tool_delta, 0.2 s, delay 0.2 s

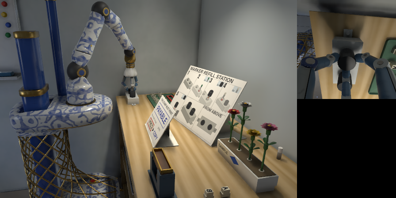R -118 417 1474, 1 100 0, 97 -1 -25, 31, tips 0 -25 146, 20 16 147, -19 9 146. Base. Camera 488, 0 31 95, 100 0 0

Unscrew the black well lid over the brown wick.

R501498499500500397485t500515493i481478487m522494489 B500500500
